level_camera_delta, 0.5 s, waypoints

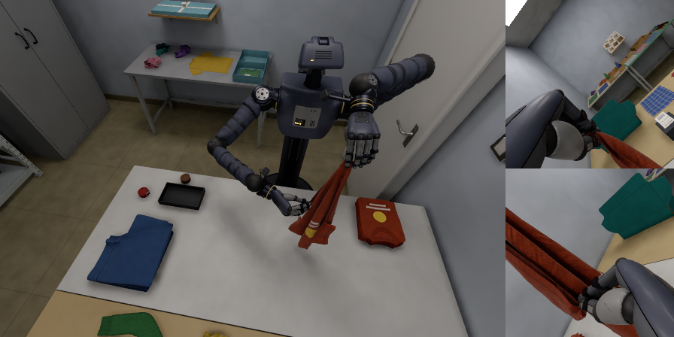R 222 771 452, 99 9 6, 6 0 -100, 0, tips 17 46 124, 23 53 126, 7 47 125, -12 47 122, -28 49 110. L 271 476 406, 0 85 -52, 29 50 82, 0, tips 15 -40 125, 21 -51 126, 3 -47 125, -12 -47 122, -28 -49 109. Base. Camera 1908, 1 78 63, 100 -2 0

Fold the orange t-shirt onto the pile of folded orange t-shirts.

R494498499t502532483i495480491m497490495r500500500l500500500 L500500500t504465482i498521490m502508495r500500500l500500500
